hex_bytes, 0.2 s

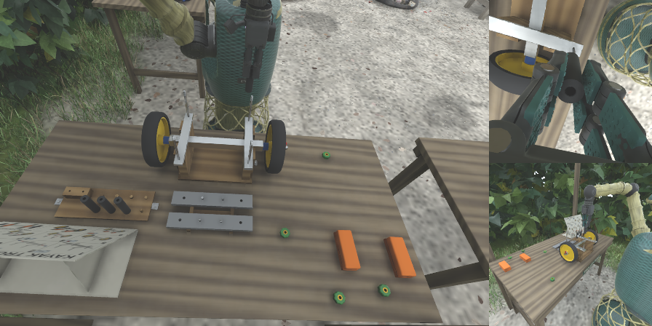R 51 404 630, -2 100 -1, 1 1 100, 18. Base. Camera 768, 6 82 57, 100 -8 0

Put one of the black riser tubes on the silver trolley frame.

783879831800800800EA5800800800
